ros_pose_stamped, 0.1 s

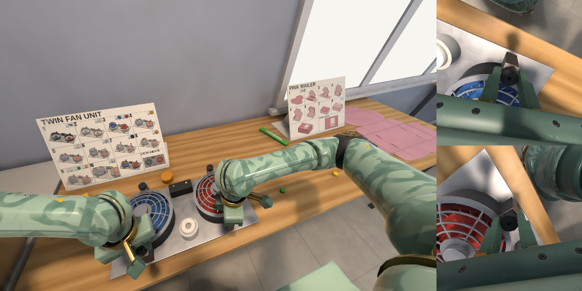R 328 -133 892, 0 0 -100, -94 33 0, 25. L 328 127 892, 0 0 -100, -17 98 0, 27. Base. Camera 143 -27 1383, 70 -25 -67, -34 -94 0
right_pose: {position: {x: 0.3275, y: -0.1328, z: 0.8920}, orientation: {x: -0.579, y: 0.815, z: -0.002, w: 0.002}}
right_gripper: {position: 0.0254}
left_pose: {position: {x: 0.3280, y: 0.1270, z: 0.8922}, orientation: {x: -0.087, y: 0.996, z: -0.001, w: 0.002}}
left_gripper: {position: 0.0269}
base: {forward: 0.0000, left: 0.0000, turn_left: 0.000}

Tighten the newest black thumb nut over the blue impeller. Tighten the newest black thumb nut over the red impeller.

right_pose: {position: {x: 0.3282, y: -0.1332, z: 0.8916}, orientation: {x: -0.596, y: 0.803, z: -0.001, w: 0.002}}
right_gripper: {position: 0.0000}
left_pose: {position: {x: 0.3284, y: 0.1270, z: 0.8927}, orientation: {x: -0.107, y: 0.994, z: 0.000, w: 0.002}}
left_gripper: {position: 0.0001}
base: {forward: 0.0000, left: 0.0002, turn_left: 0.000}
